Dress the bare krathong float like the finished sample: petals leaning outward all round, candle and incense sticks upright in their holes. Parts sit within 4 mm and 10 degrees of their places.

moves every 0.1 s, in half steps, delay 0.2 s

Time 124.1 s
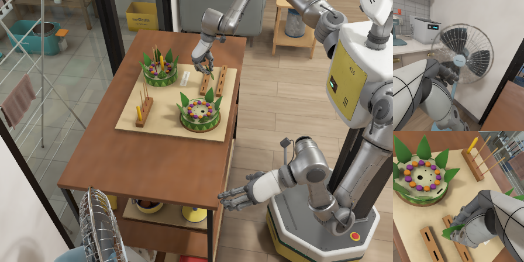C546 R504754583537593510411538476002t517542635i526559636m507561636r490543570e568675647 L521732412442568545567509573103t509510633i525388635m506387635r489387631e606780414

R492496485502540501500
R491494482500540500500
R489496482500538500500
R491496482499538502500
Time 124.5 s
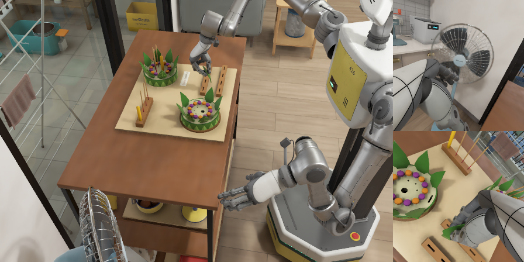C546 R502753579537593500407537502002t517542635i526559636m507561636r490543570e565674644 L521732412442568545567509573103t509510633i525388635m507387635r489387631e606779414

R491496482499540502500
R491496482500540500500
R491496482502540501500
R491496482502538501500
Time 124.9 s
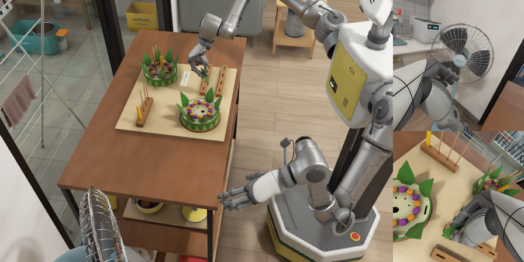C546 R499753575535593489412537529002t517542635i526559636m507561636r490543570e561675641 L521732412442568545567509573103t509510633i525388635m507387635r489387631e606779414

R491496482500538500500e477494474
R493498483500538500500
R493498483500540500500
R493498483500540500500
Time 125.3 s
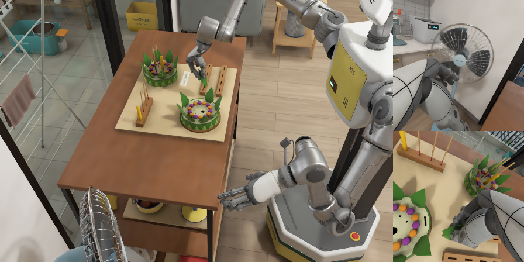C546 R496753571531593480423537552002t517542635i526559636m507561636r490543570e557674636 L521732412442568545567509573103t509510633i525388635m507387635r489387631e606779414

R491498482502540501500
R491498481502538501500
R493500481500538500500
R493500483499540502500
